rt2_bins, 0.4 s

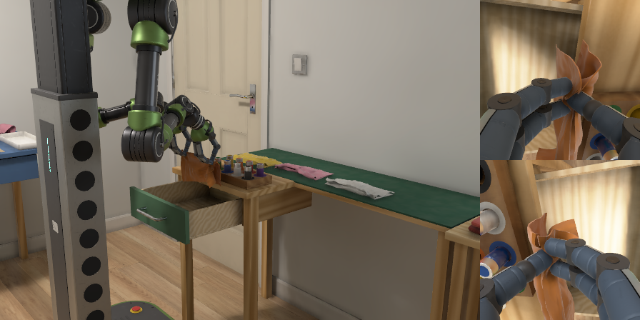R 363 -80 878, 21 0 -98, -98 2 -21, 0, tips 0 -16 142, 12 -5 143, -12 -3 143. L 360 94 877, 21 0 -98, 98 4 21, 0, tips 0 15 143, 12 2 144, -12 4 144. Base. Camera -691 -1589 1337, 60 76 -24, 78 -62 0

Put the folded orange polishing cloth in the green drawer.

0 131 129 95 128 123 130 255 128 128 128 128 128 128 128 128 128 131 129 95 130 125 128 255 128 128 128 128 128 128 128 128 128 128 128 128
